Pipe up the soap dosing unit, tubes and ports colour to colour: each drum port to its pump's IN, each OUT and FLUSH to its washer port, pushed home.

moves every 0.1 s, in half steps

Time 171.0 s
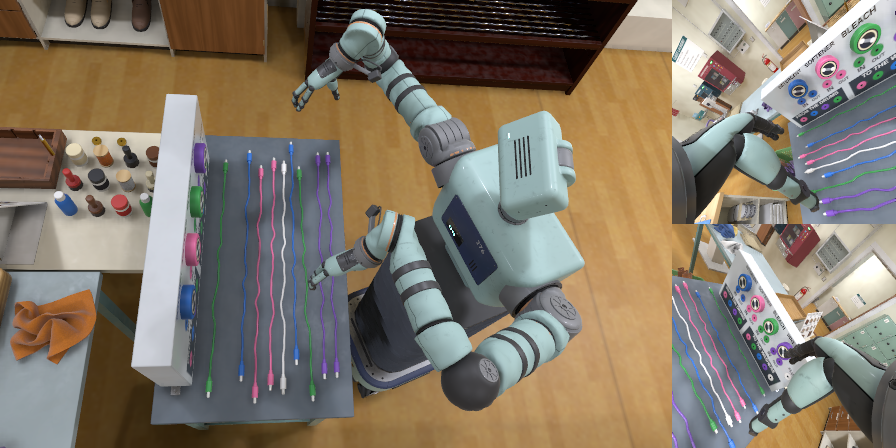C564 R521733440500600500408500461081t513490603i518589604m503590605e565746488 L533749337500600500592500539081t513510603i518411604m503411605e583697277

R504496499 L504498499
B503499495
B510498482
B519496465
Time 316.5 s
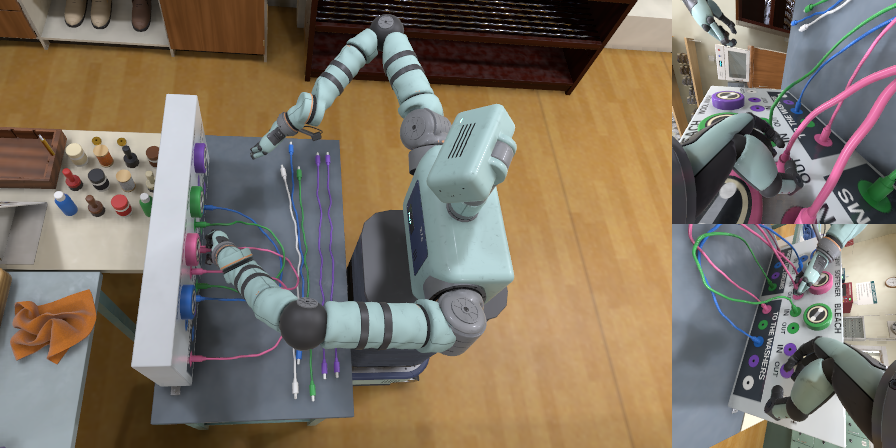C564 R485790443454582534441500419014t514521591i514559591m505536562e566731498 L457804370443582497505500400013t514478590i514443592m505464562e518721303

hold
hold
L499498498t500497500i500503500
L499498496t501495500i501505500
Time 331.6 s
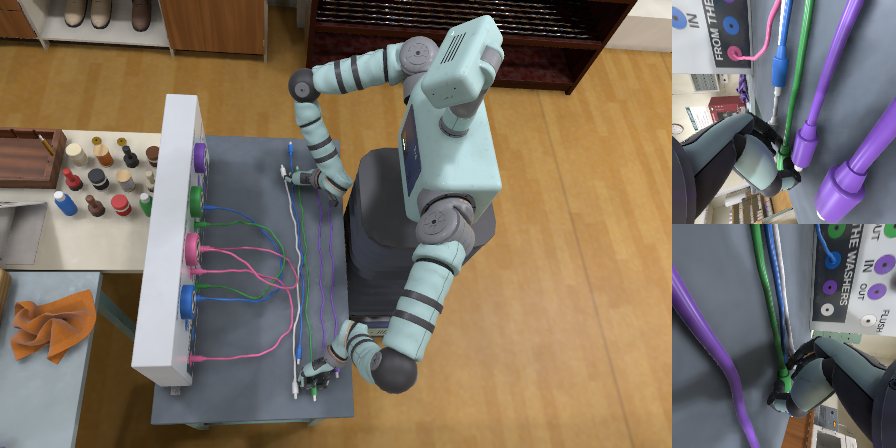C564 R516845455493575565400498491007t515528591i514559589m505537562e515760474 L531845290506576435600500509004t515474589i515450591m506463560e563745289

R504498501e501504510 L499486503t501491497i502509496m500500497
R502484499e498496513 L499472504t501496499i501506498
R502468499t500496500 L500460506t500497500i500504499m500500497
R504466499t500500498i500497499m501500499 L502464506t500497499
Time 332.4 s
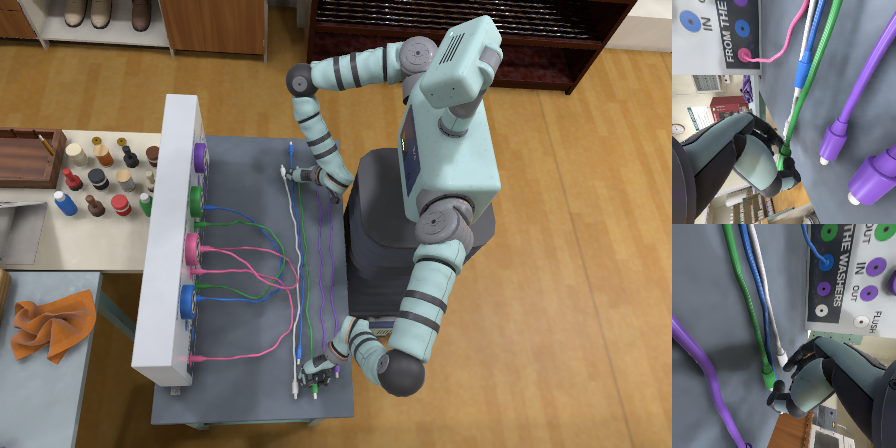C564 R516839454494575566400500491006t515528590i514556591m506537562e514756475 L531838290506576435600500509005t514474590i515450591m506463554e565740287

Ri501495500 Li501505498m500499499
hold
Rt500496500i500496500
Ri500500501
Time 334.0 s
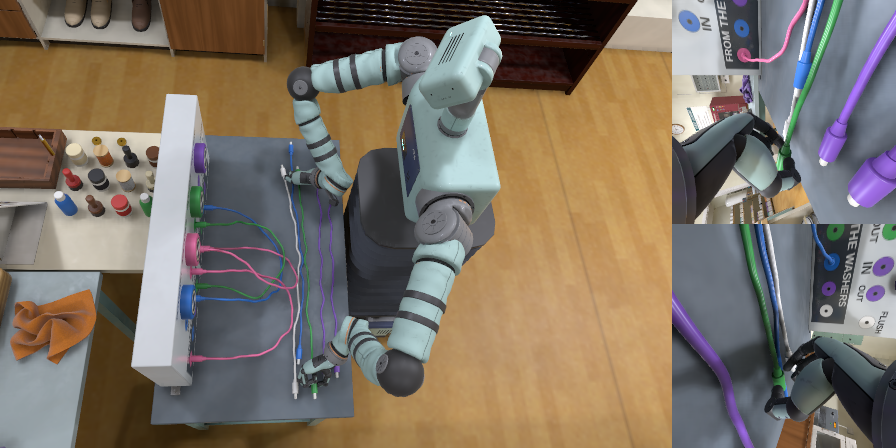C564 R516843454494575566400500491014t514521590i514558592m506537562e515759475 L531839290506576435600500509005t514474590i515450592m506462553e565740287

hold
R503496501
R503496501t500499500i500500499
R501486502t500493500i499506499
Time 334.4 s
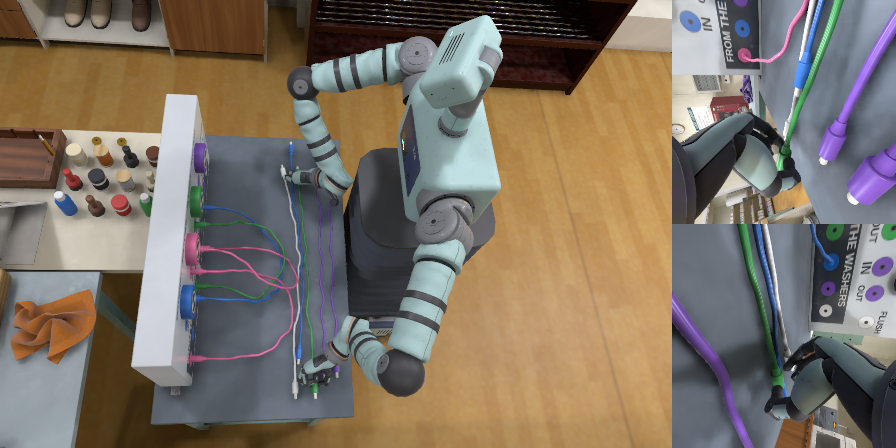C564 R516842454494575566400500491014t514521590i514558592m506537562e515759475 L531838290506575435600500509005t514474590i515450592m506462553e565740287

R501472502500498500500t499488501i498512500
R510468503498496501500t499484507i499516507
R522474507500494500500t499485511i499517513
R519484506t500485512i500513512
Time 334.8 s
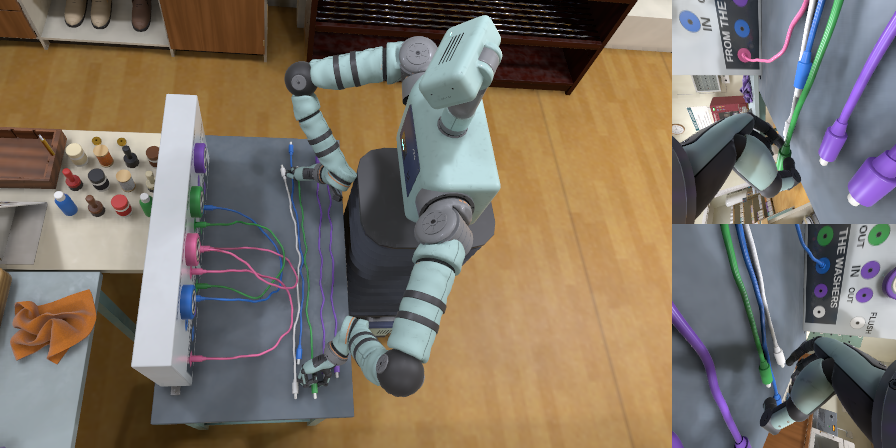C564 R518837455492576565401500488039t513505597i512576600m506537562e513754475 L531838290506575435600500509005t514474590i515450592m506462553e565740287

R510492503500498500500t501489507
Rt500494503i500503501
Rt499497501i500501500
Rt499501500
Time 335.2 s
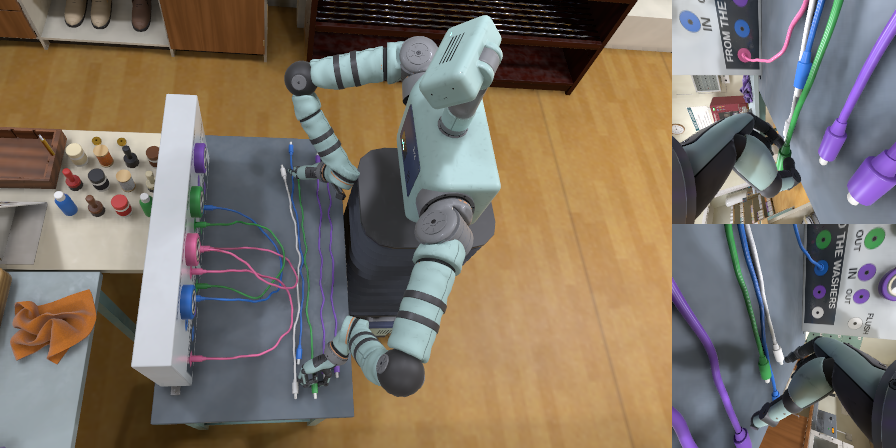C564 R519836455492576565401500487054t513494605i512585605m506537562e513754475 L531838290506575435600500509005t514474590i515450592m506462553e565740287

R508504506t500505498i500495498
R518512508500502500500t500510494i500489491
R515520507t500512487i500489488
R505528507t500511488i500491488
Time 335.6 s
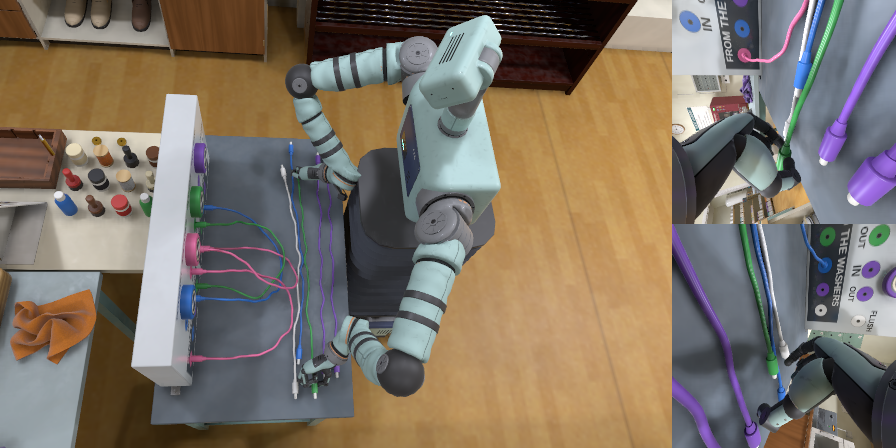C564 R521839456492575565401500488038t513504599i512573598m506537562e514756474 L531838290506576435600500509005t514474590i515450592m506462553e565740287

R500524506t500510491i501490493
R506512506t501510496i502490497
R509506507t501507499i500503501
R510504509i499506501
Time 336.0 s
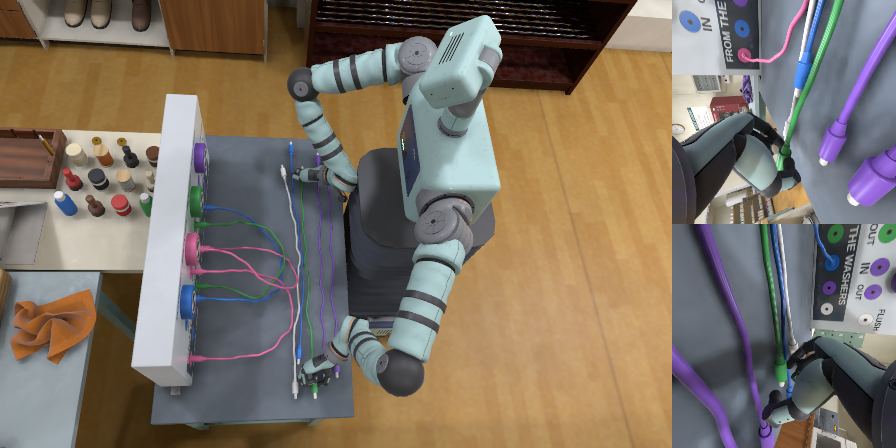C564 R522843457492575565401500488022t514516590i514564592m506537562e515760475 L531838291506575435600500509005t514474590i515450592m506462553e565740287

R507504508
R502504506
R499502504t500501500i500501500
R496500501
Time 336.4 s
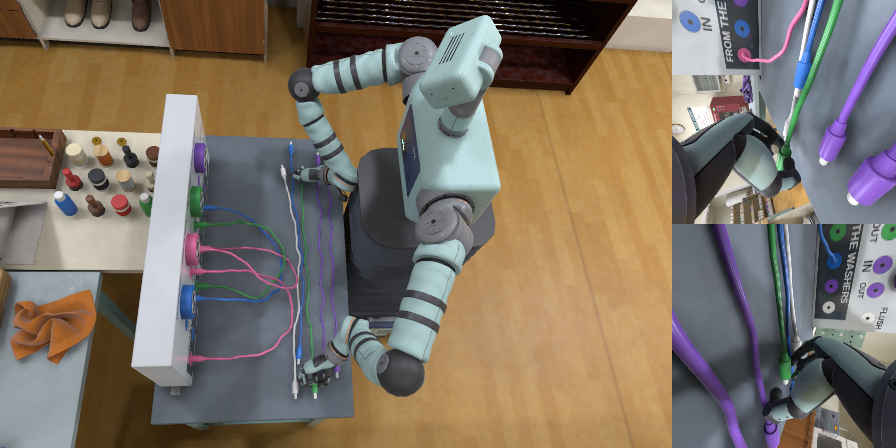C564 R522844458492575565401500488023t514518591i513570593m506537562e515761476 L531838290506575435600500509005t514474590i515450592m506462553e565740287

R493498498
R490498497
R490498497
R493500498
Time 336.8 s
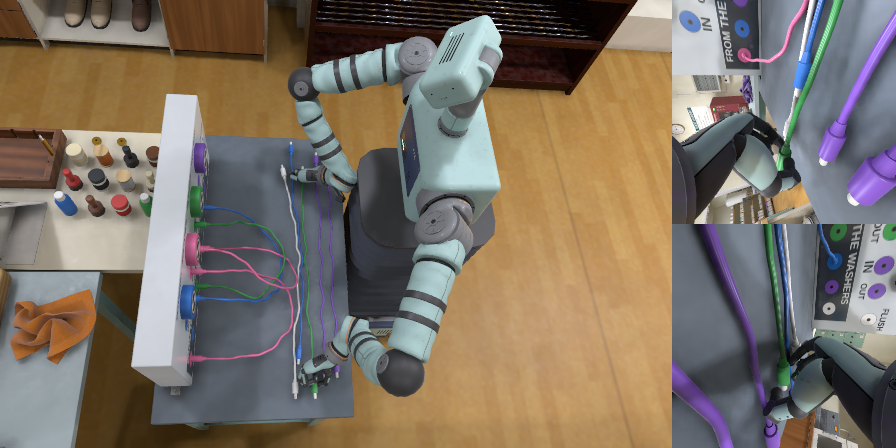C564 R520844457492575565401500488023t514518591i513570593m506537562e515760476 L531838290506575435600500509005t514474590i515450592m506462553e565740287

R493502498t499496500i500499500
R493502498t500500499i501496499m500500499
R495502498t500499500i500498499m499500500
R496502499500500500500t501502500i501495500
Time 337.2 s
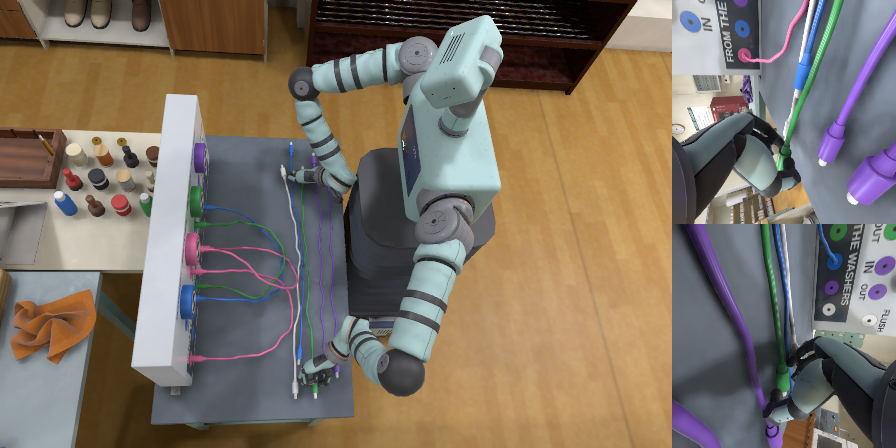C564 R519845457492575565401500488023t513517590i513568592m506537562e515760476 L531838291506575435600500509005t514474590i515450592m506462553e565740287

Ri501495500 Lt502496499i501505497
Ri501495500
Ri501495500
Rt500501500
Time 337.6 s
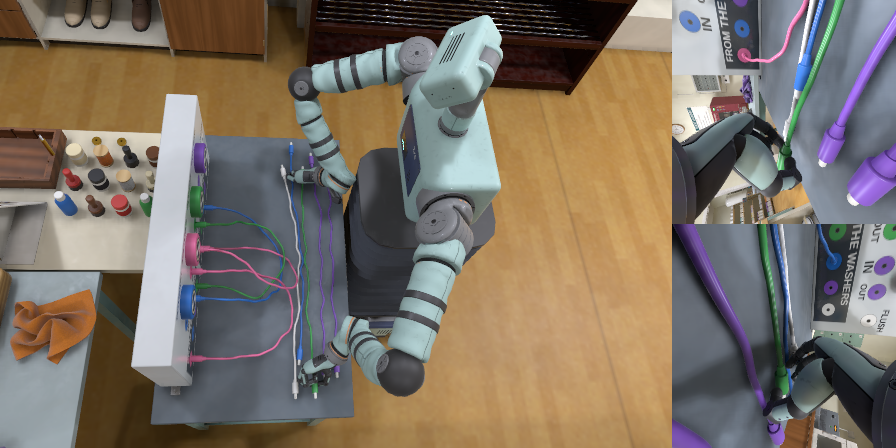C564 R518845457492575565401499489020t514518591i513564591m505537562e515760476 L531839291506575435600500509006t516474590i516451591m506462553e565740287

Rt500496500i501495500
Rt500500499i500498499
Rt501505499i501494498m501500498
R505502502t501504500i501495500m501500500
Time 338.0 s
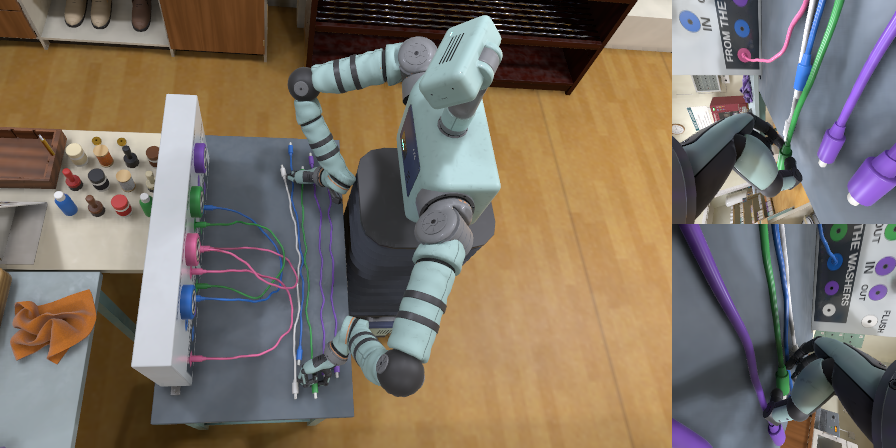C564 R518845457492575565401499488018t513518590i514561591m505537562e515760476 L531838290506576435600500509006t516475590i516451591m506462553e565740287

R509504501t501504501
R510506503i500498501m500500501
Ri500500499
Rt502502500i500499500
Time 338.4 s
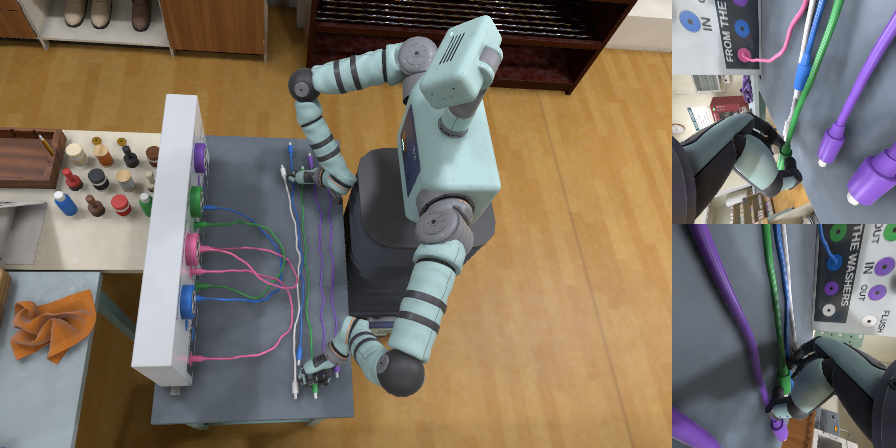C564 R519845456492576565401499489015t513522591i514561592m506537562e515761476 L531839290506576435600500509006t516475590i516451591m506462553e565740287

Rt502502500i500499500
R505504502t502502500i500500501
hold
Rt502502500
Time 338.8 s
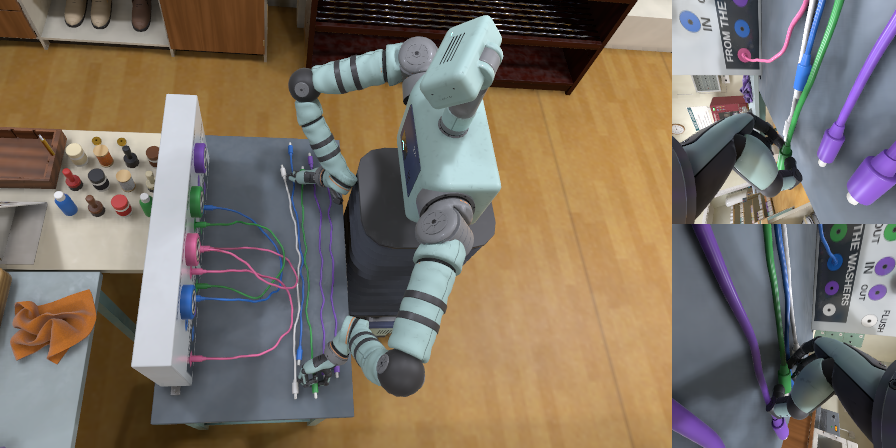C564 R519845456492576565401499489014t513523590i514562591m505537562e515761476 L531838291506575435600500509006t516475590i516451591m506462553e565740287

hold
R503500503 Lt499495498i500504498
R503492501t501499500i500498500
R503480501t501503498i501493497m500500498
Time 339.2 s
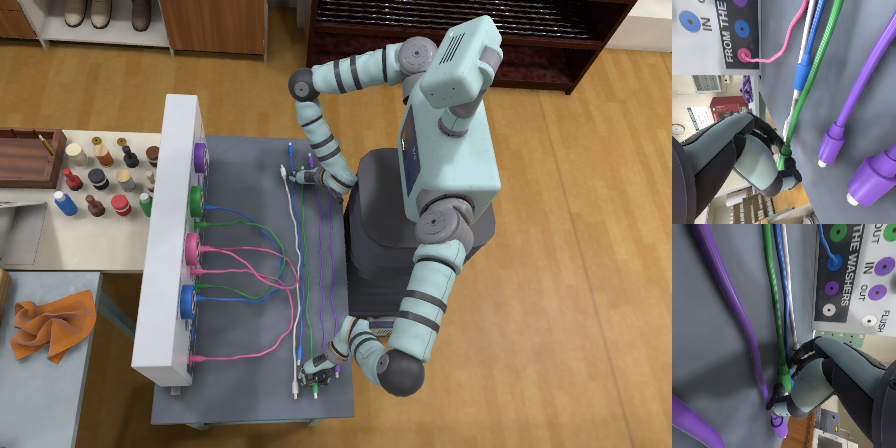C564 R519845456492576565401500488013t514524590i514562592m505537562e515760476 L531839290506575435600500509006t515474590i515450591m506462553e565740287

R502464499t502508497i502489496m500500497
R504466499t500498500i500499500m500500501
R502482499t500499501i500497502
R503494501t500498502i500498502
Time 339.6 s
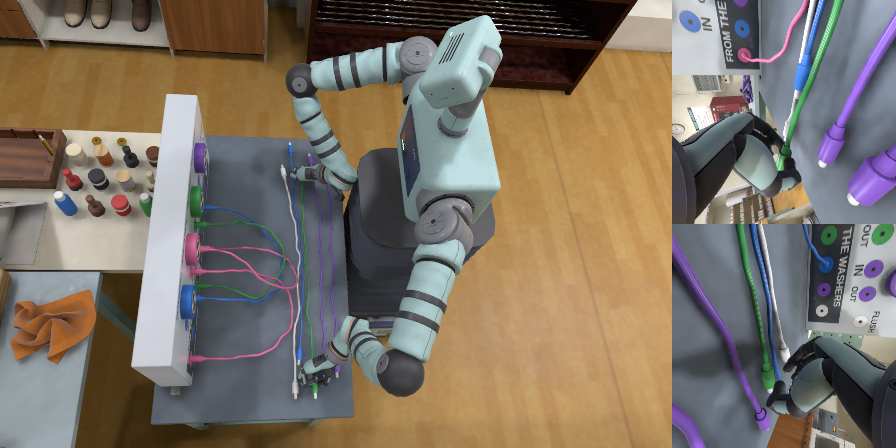C564 R519839456492575565401500488008t514525590i514556591m505536562e514756475 L531838290506575435600500509006t515474590i515450591m506462553e565740287

Rt500501501
Rt500503500i500495500
R501498502t500503500i500495500
Rt500503500
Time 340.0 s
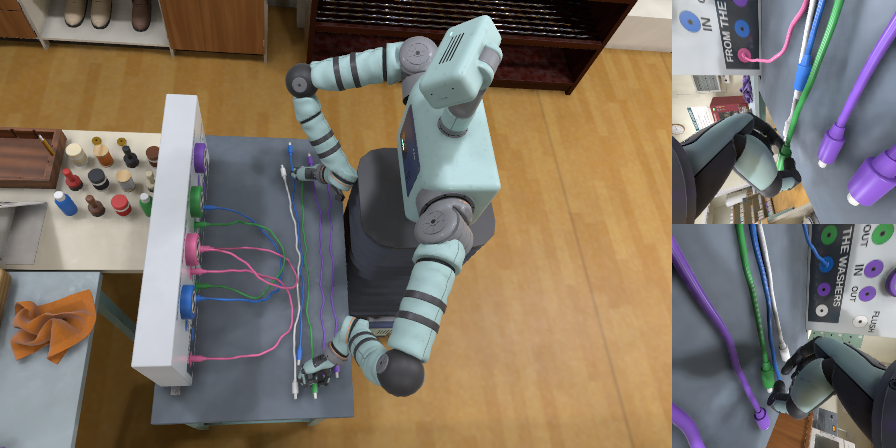C564 R519839456492575565401500488003t514528590i515551591m505536563e514756475 L531838291506575435600500509006t515474590i515450591m506462553e565740287

R503502501t500494500i499507500
R503518501t500492500i499509500
R501530502
R501526502
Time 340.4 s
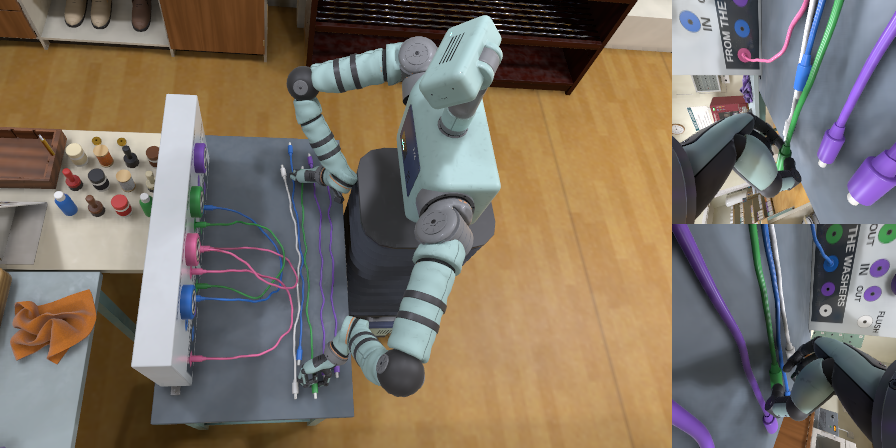C564 R519843456492575565401500489013t514522590i514557592m505537563e515759475 L531838290506576435600500509006t515474590i515450591m506462553e565740287

R503514501
R503506501
hold
hold
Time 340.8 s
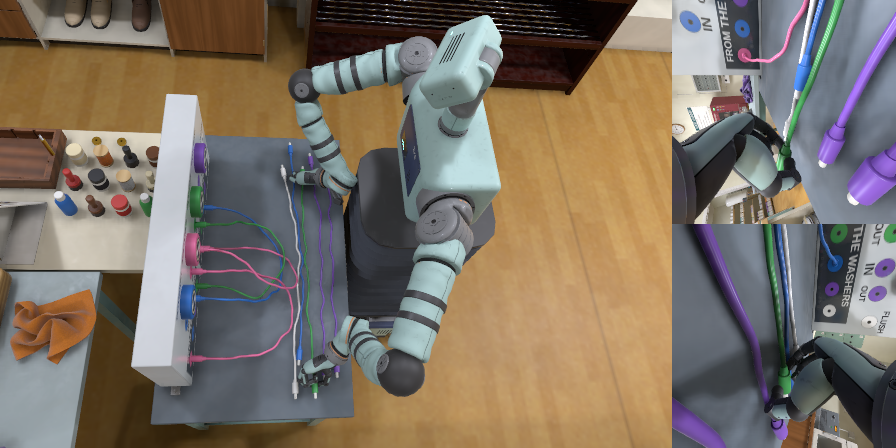C564 R519845456492575565401500489014t514521590i514558592m505537563e515761475 L531838291506575435600500509006t515474590i515450591m506462553e565740287

R501496504
R501484504
R503478501
R503484501
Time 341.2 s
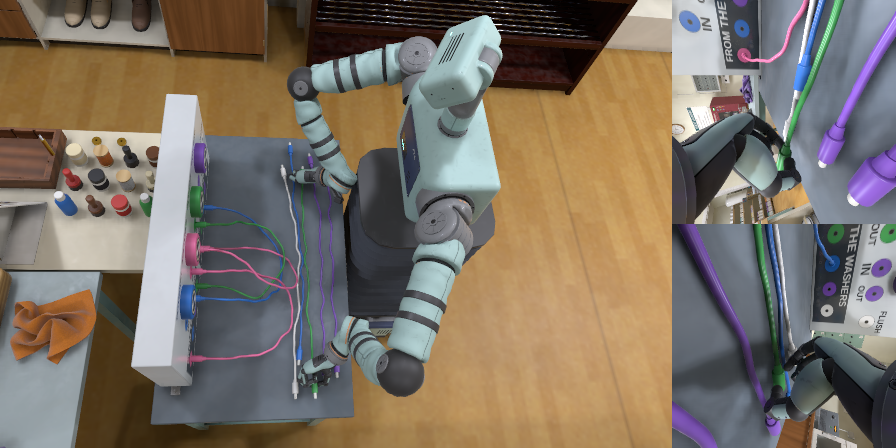C564 R519843456492575565401500488015t514521590i514558591m505537563e515759475 L531839290506575435600500509006t515474590i515450591m506462553e565740287

hold
hold
R501482502500504500500t500499500i500501500e498492505
R503466501500508500500t499493500i499507500
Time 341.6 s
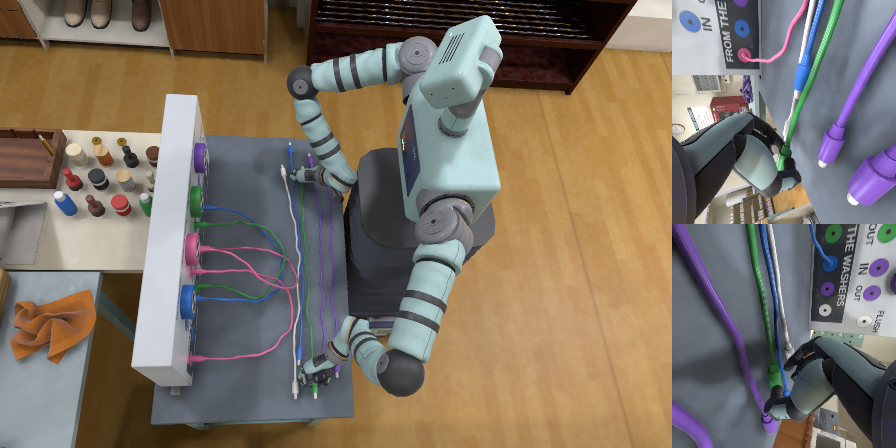C564 R519841456493575565401500490015t514520590i514559591m505537563e514758476 L531838290506575435600500509006t515474590i515450591m506462553e565740287

R513468502500512500500t498488501i498512501
R525480504500512500500t499484507i499516507
R520488501500508500500t499485512i499517513
Rt500484512i500515511
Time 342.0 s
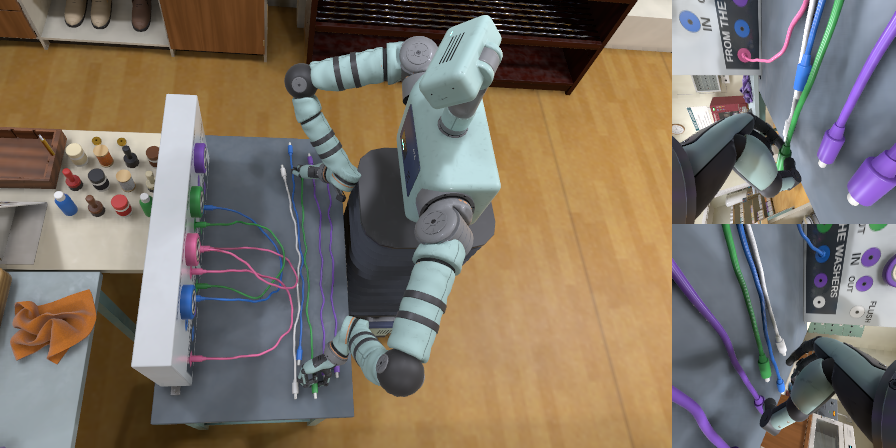C564 R523836456498576565400500497040t513504598i512577600m505537563e513754473 L531839290506576435600500509006t515474590i515450591m506462553e565740287

Rt502489507
Rt500495502
Ri500499500
R506504498t499505498i500493497
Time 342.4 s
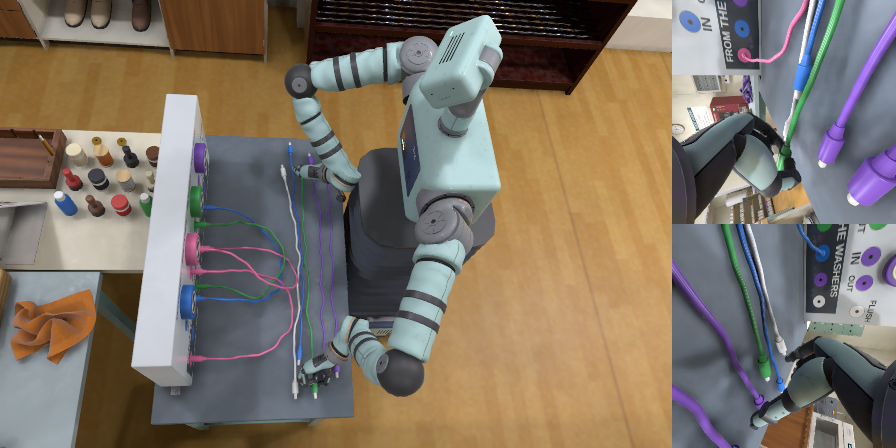C564 R523836456498576566400500497054t513494605i512585605m505537563e513754473 L531838291506575435600500509006t515474590i515450591m506462553e565740287

R514512493500502500500t499509493i500488490
R512522493t499511488i500487486
R504532501t500511487i501490489
R500526506t501511492i501490495
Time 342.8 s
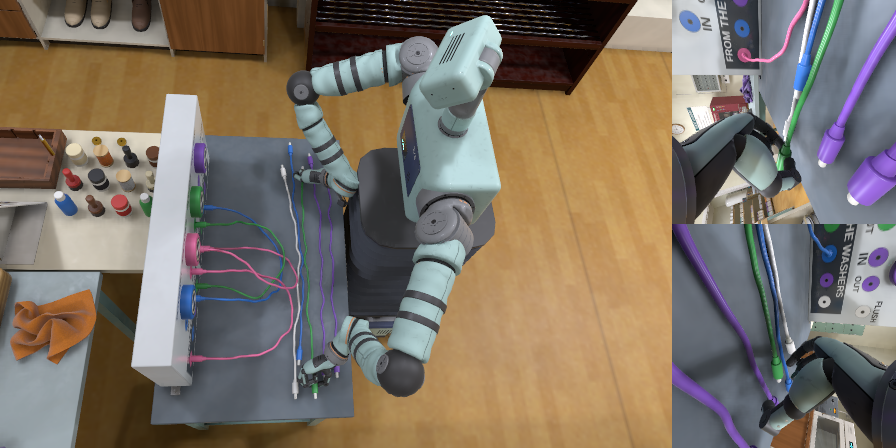C564 R524841455499575566400500498033t513507594i513569593m505537563e515759471 L531839290506576435600500509006t515474590i515450591m506462553e565740287

R505514509t501511496i501490499
R511506507t501510499i500501500
R513504506t500504499
R508502506
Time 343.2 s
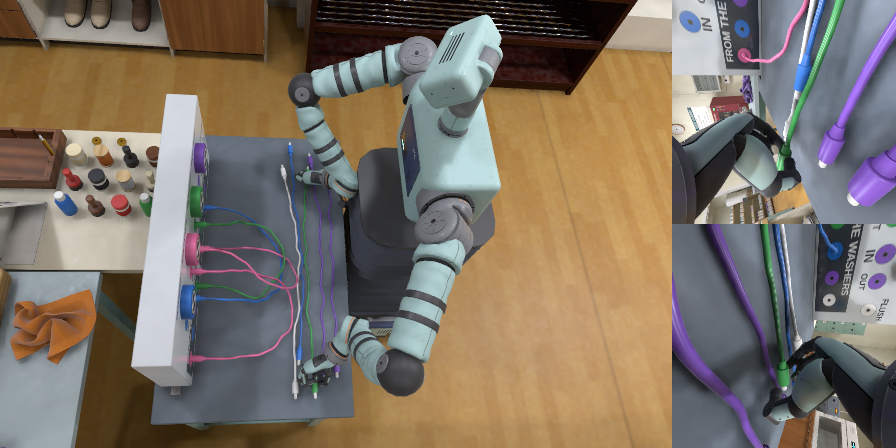C564 R526844456499575566400500498020t514518591i513565592m505537563e516761471 L531838291506575435600500509006t515474590i515450591m506462553e565740287

hold
R499498503t500501500
R494498500
R491498499e501504508
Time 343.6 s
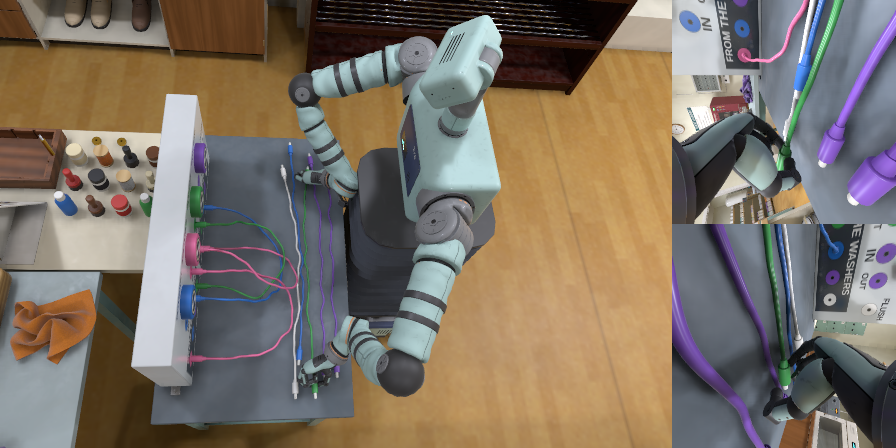C564 R525844456499575566400500498021t513518590i513567592m505537563e516761472 L531838290506575435600500509006t515474590i515450591m506462553e565740287

R492498501t500498500i500499500
R494500500t500501499i500495499m500500499
R493500498t501500500i500497500m499500500
R493502498t501503500i501495500
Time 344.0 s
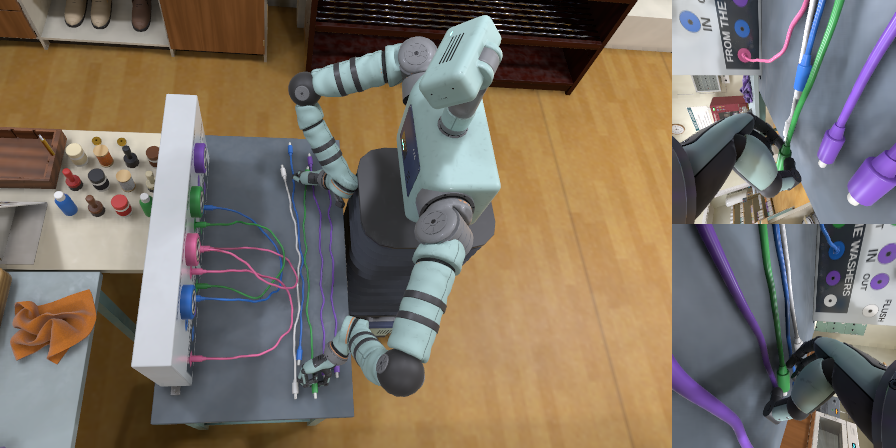C564 R523845456499575566400500498019t514518590i513564591m505537562e516762473 L531838291506575435600500509006t515474590i515450591m506462553e565740287

R493502498i501495500
R496500499
Ri500497499m501500499
Rt501506498i501493497m501500497
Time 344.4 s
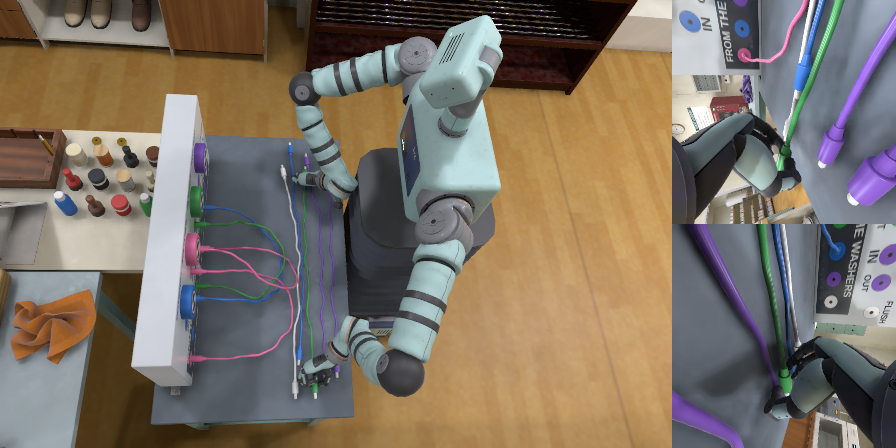C564 R522845455499575566400500498015t514521590i514559591m505537562e516762473 L531838290506575435600500509006t515474590i515450591m506462553e565740287

Rt500499500i500499500m501500500
Rt500502500i500496500m500500499
Rt500497501i499502502m500500502
Rt500498501
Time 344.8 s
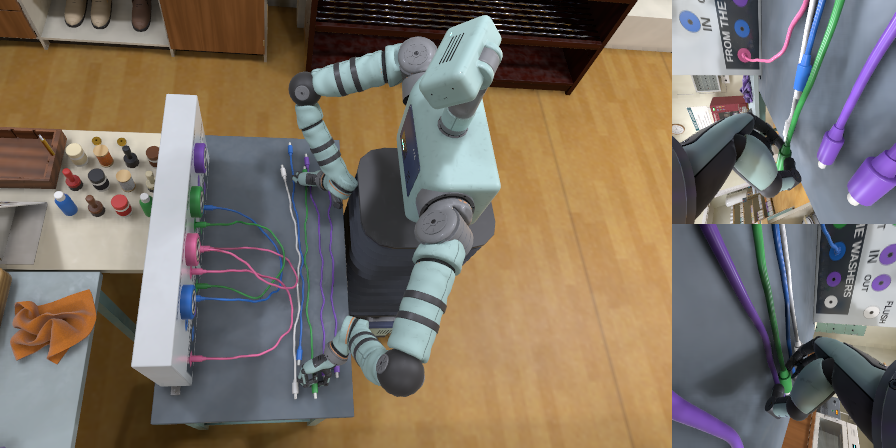C564 R522845455499575566400500498011t514522590i515556591m505537561e516762473 L531838290506575435600500509006t515474590i515450591m506462553e565740287

hold
hold
R499502503t501503500i501496500
R497504503t501505500i501495500
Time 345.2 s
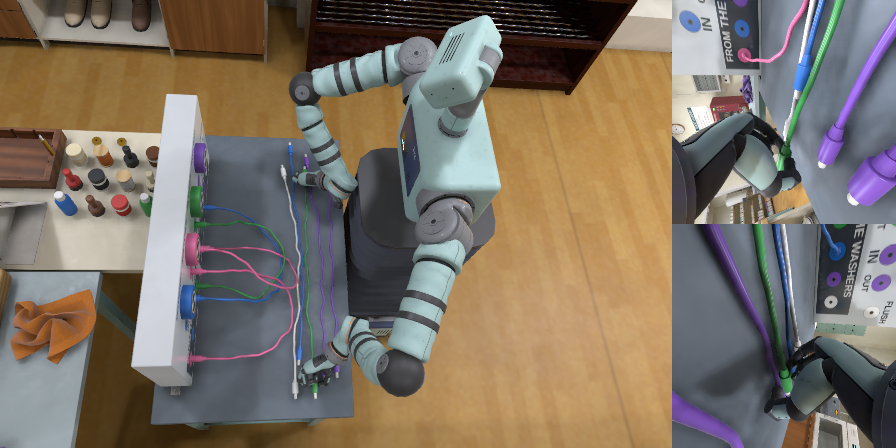C564 R522845455499575566400500498013t514521590i514556591m505537563e516762473 L531838290506575435600500509006t515474590i515450591m506462553e565740287

hold
hold
Rt501503500i500501500
Rt501503500
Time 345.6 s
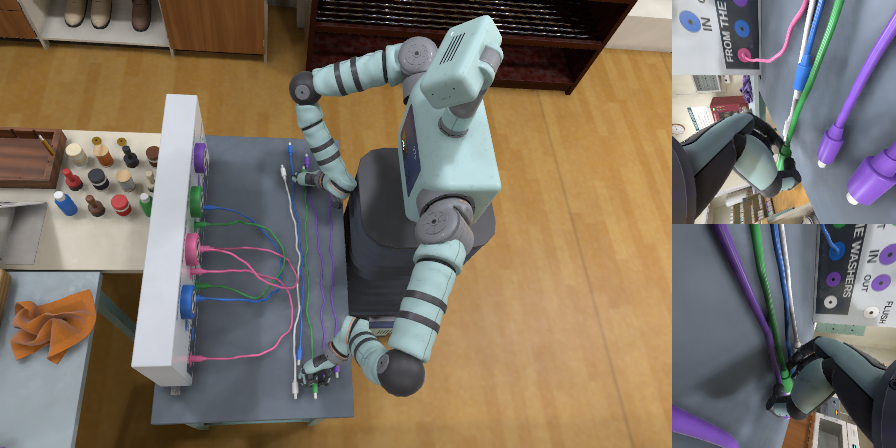C564 R521845455499575566400500498009t514524591i515555591m505537563e516762474 L531839290506575435600500509006t515474590i515450591m506462553e565740287

Rt501504500
R501502502
hold
hold
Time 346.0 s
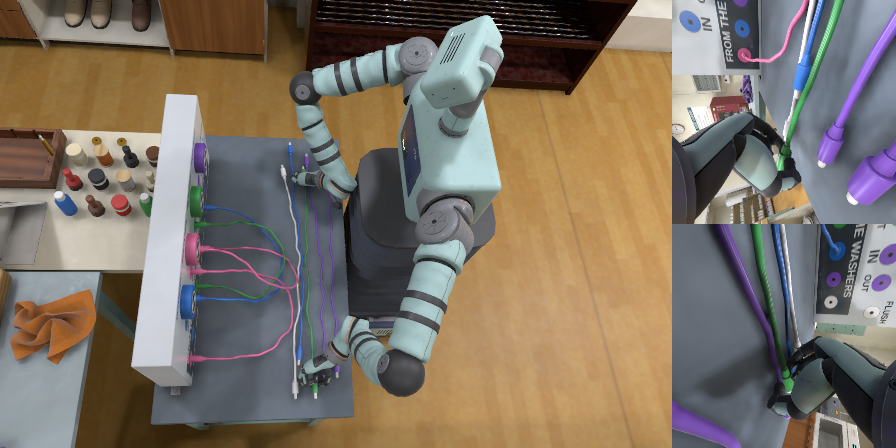C564 R521845455499576566400500498008t513525591i514556591m505537563e516762474 L531838290506576435600500509006t515474590i515450591m506462553e565740287

R501494502
R501486502t502503500
R502470499t501500499
R503460497t501502498i501496499m500500499
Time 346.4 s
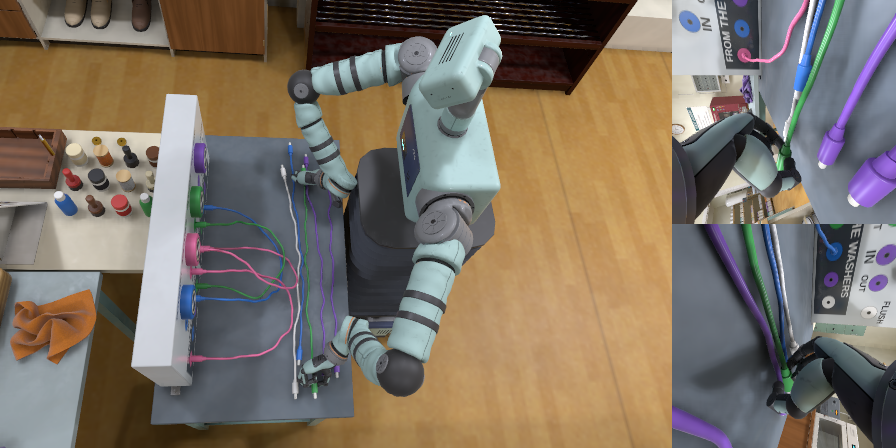C564 R521843455499576565400500498008t515526591i514557591m505537563e515759473 L531839291506575435600500509006t515474590i515450591m506462553e565740287

R502472499t500507496i501491497m500500497
Rt501510495i502489495
Rt500498501i500500501m500500501
R503498501t500498503i500499503
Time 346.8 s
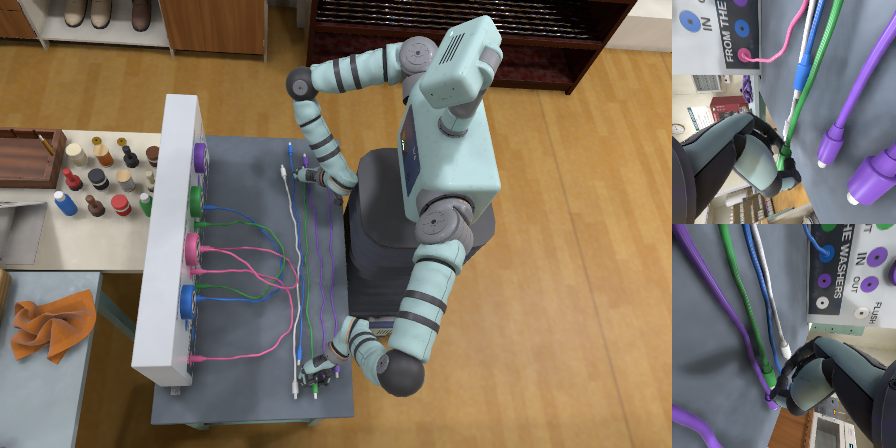C564 R521839455499576566400500498000t515533587i516548588m506536560e514756473 L531838290506575435600500509006t515474590i515450591m506462553e565740287

Rt499498503i499499503
Rt499502501
Rt500504500i501495500
R501502502t500496500i499505500
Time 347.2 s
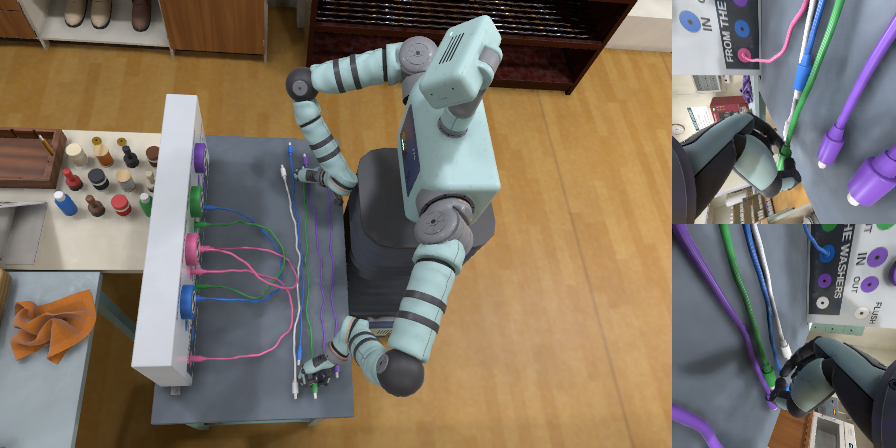C564 R521839454499575566400500498000t514532590i516546592m506536562e514756472 L531838290506576435600500509006t515474590i515450591m506462553e565740287

R501518502t500489501i499512500
R501530502
R503526501i499507500
R503514501t500497500
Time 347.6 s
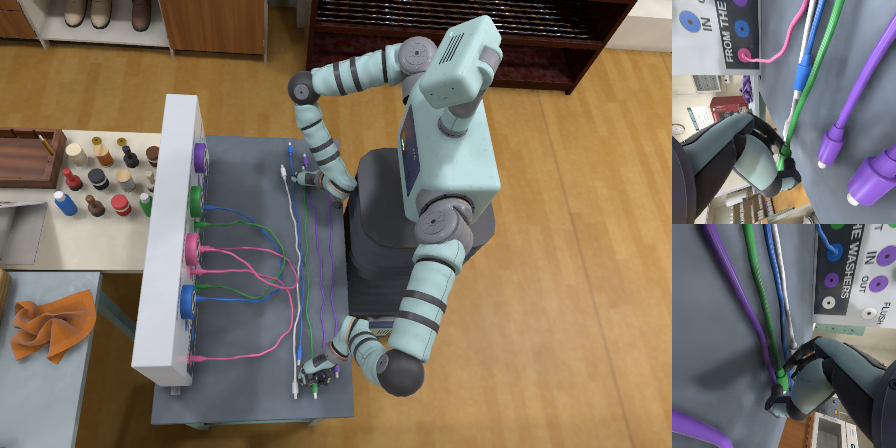C564 R521844454499575566400500498013t514522591i514558592m506537562e516761473 L531838291506575435600500509006t515474590i515450591m506462553e565740287

R503506501
hold
hold
R501494504t500499500
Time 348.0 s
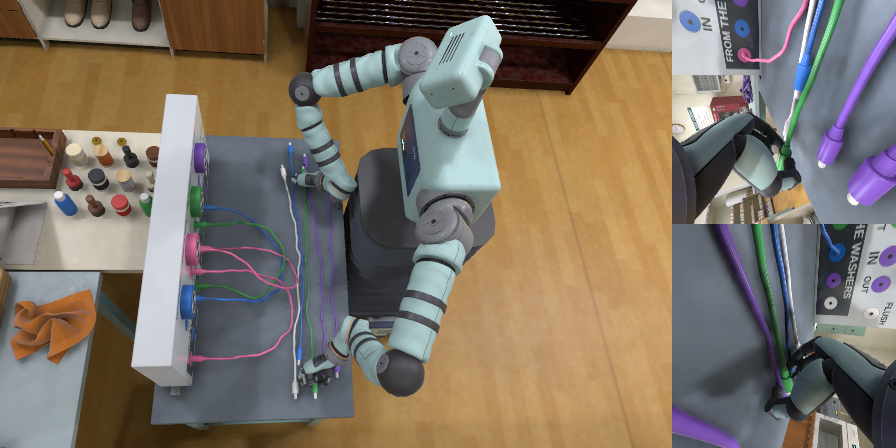C564 R521845454499575566400500498014t514521591i514558592m506537562e516762473 L531838290506575435600500509006t515474590i515450591m506462553e565740287

R501482504e498492505
R501476502e494488502
R503484501e496492499
R503494501
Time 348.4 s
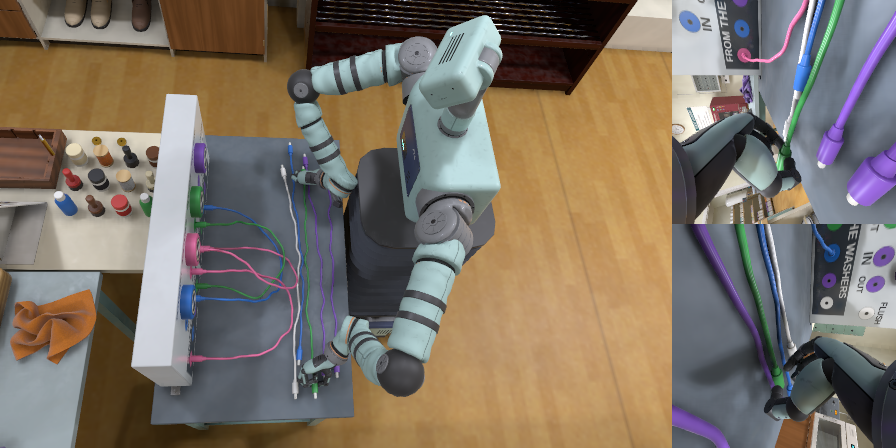C564 R521842454499576566400500498015t514520591i514558592m506537562e515760473 L531839291506575435600500509006t515474590i515450591m506462553e565740287

hold
hold
R503482501500498500500t500496500i500504500
R503468503500494500500t499491500i499509500
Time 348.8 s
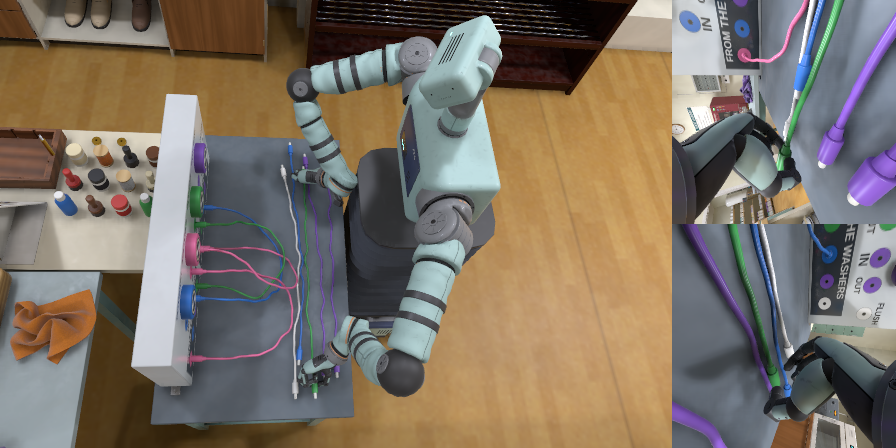C564 R521839454498576566400500497018t514518591i514560592m506537562e514758473 L531838291506575435600500509006t515474590i515450591m506462553e565740287

R512470509501490502500t499486504i499514504
R517480513501490502500t499485509i499517510
R514488510t500485512i500518512
R506494506t501486510i500509509
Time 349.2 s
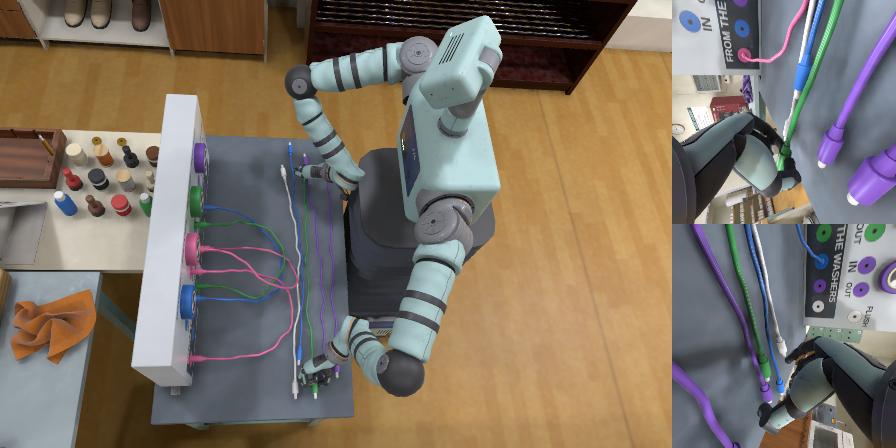C564 R524836456494575565400499492048t513500602i513583604m506537562e513755472 L531838290506575435600500509006t515474590i515450591m506462553e565740287

Ri500505503
Rt499497501
R503500501t499503500i500497500 Lt500495497i501503499
R511506496t499506497i500490493
